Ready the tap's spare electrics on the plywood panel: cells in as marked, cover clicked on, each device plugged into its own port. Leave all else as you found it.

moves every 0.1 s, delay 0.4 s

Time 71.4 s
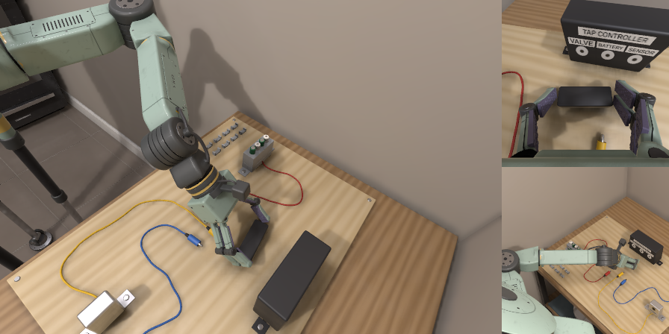C550 R511629313562572469456500410094e441573416

hold
hold
hold
R500488501
R501475504
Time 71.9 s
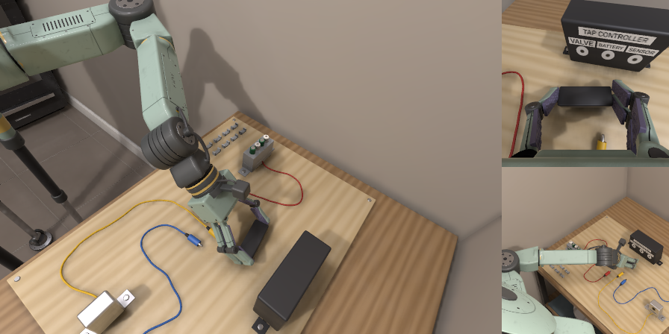C550 R511629313562572469456500410085e440573416

R504467518500502500500
R506468533500504500500
R508476547500505501500
R510484556500506501500e467496535
R511490559500507500500e467503533
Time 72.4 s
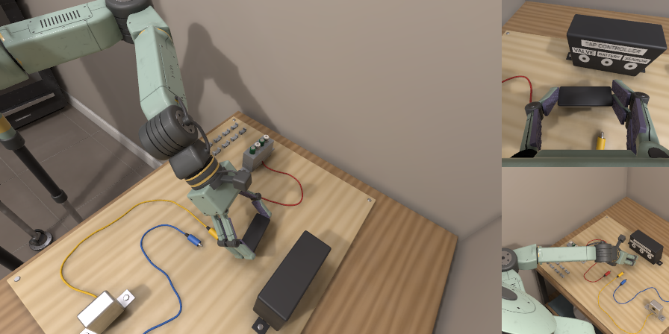C550 R512620317562572469455500411085e438568418

R511491559500507500500e469507529
R510491555500507500500
R508492550500506500500
R506495544500505499500
R502498534500503499500
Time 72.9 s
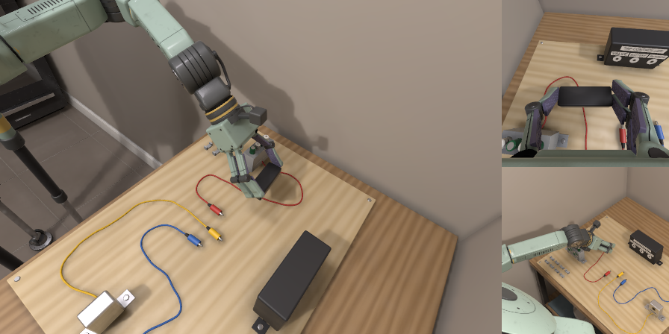C550 R518611346557572462445500417085e421567436

R498502520500501500500
R495505510
R496504503
R498501501
hold
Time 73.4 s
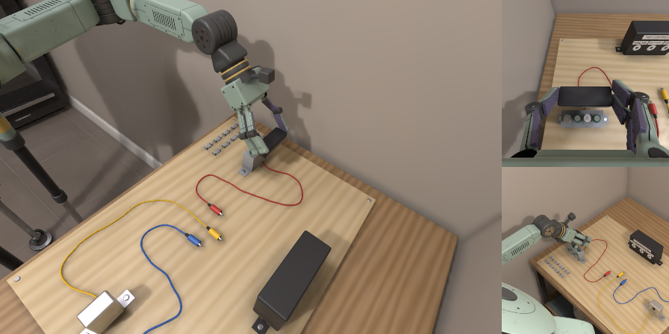C550 R520609367555572457438500421085e412574444

hold
hold
R495500504
R491500507
R490502508
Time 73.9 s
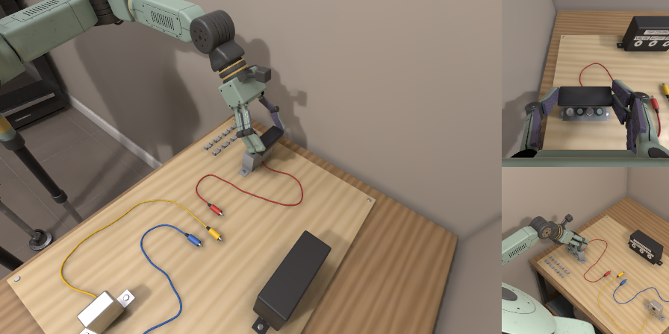C550 R519610368554572457438500421085e411574445

R491505507
R495508504
R498510501
R500510500
R500509500
